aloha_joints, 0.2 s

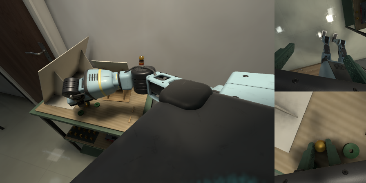R joints 86 18 -83 69 -128 78 76, 623 -141 29, 32 -13 -94, -39 -92 0, 25. L joints 151 59 -91 131 -47 102 -103, 260 239 388, 0 0 -100, 0 -100 0, 110. Torso joints 483. Base. Head -46 46. Camera 115 -58 556, 49 -50 -71, -72 -70 0
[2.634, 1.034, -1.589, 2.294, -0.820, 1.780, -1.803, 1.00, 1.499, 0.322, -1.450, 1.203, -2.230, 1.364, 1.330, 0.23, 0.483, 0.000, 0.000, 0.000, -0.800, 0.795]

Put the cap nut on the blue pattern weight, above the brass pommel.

[2.635, 1.034, -1.588, 2.295, -0.819, 1.780, -1.803, 1.00, 1.508, 0.334, -1.445, 1.227, -2.223, 1.381, 1.334, 0.14, 0.483, 0.000, 0.000, 0.000, -0.800, 0.795]
